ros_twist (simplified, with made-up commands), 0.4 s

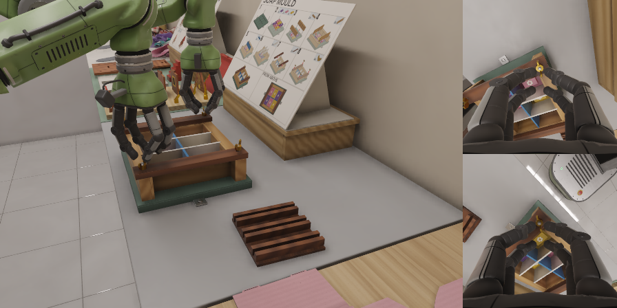R 426 -98 113, 0 0 -100, -69 72 0, 12, tips 19 -14 146, 18 14 147, -18 14 146, -18 -14 146. L 600 94 113, 0 0 -100, 90 -44 0, 11, tips 19 14 147, 18 -13 146, -18 -14 147, -18 14 147. Base. Camera 352 -714 407, 33 83 -45, 93 -37 -1

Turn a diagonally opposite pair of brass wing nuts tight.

right_twist: {linear: {x: -0.035, y: 0.011, z: 0.019}, angular: {x: 0.00, y: 0.00, z: 2.23}}
right_gripper: {position: 0.012}
right_thumb: {thumb_x: 0.000, thumb_y: 0.000, thumb_z: 0.000}
right_index: {index_x: 0.000, index_y: 0.000, index_z: 0.000}
right_middle: {middle_x: 0.000, middle_y: 0.000, middle_z: 0.000}
right_ring: {ring_x: 0.000, ring_y: 0.000, ring_z: 0.000}
left_twist: {linear: {x: 0.038, y: 0.002, z: 0.020}, angular: {x: 0.01, y: 0.00, z: 2.25}}
left_gripper: {position: 0.013}
left_thumb: {thumb_x: -0.001, thumb_y: 0.003, thumb_z: 0.000}
left_index: {index_x: 0.000, index_y: -0.003, index_z: 0.003}
left_middle: {middle_x: 0.000, middle_y: 0.000, middle_z: 0.000}
left_ring: {ring_x: 0.000, ring_y: 0.000, ring_z: 0.000}
cmd_vel: {linear: {x: 0.000, y: 0.000}, angular: {z: 0.000}}
